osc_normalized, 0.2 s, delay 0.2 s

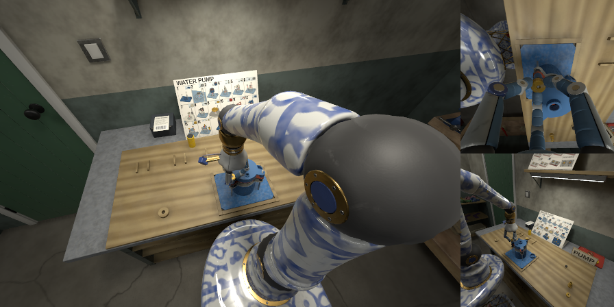R 343 35 169, 1 0 -100, 85 -53 1, 19, tips 0 -17 146, 17 10 147, -14 8 147. Base. Camera 14 131 703, 62 -17 -77, -26 -97 0

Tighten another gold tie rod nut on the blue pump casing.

[-0.002, 0.005, 0.002, 0.005, 0.001, -0.668, 0.94, 0.000, 0.000, 0.000, 0.000, 0.000, 0.000, 0.000, 0.000, 0.000, 0.000, 0.000, 0.000]
